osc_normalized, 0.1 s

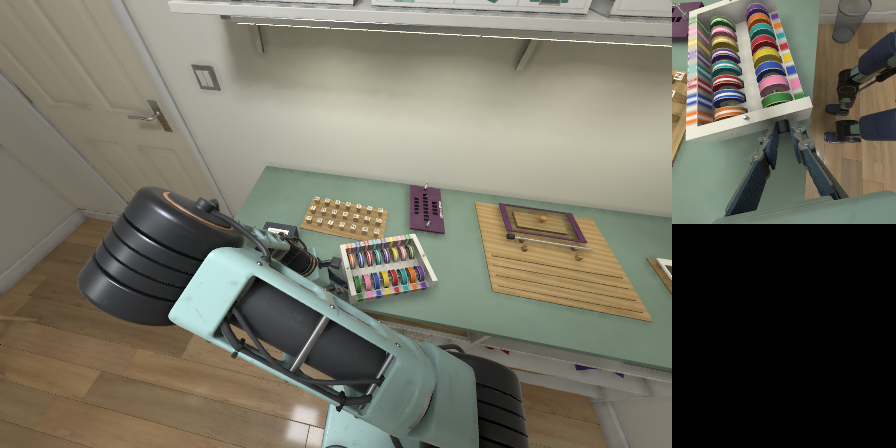R 318 204 848, 19 -47 -86, -93 -37 0, 21. Base. Camera -6 151 1563, 62 13 -78, 20 -98 0

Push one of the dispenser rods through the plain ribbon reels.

[0.000, 0.000, 0.000, 0.000, 0.000, 0.000, 0.54, 0.000, 0.000, 0.000]
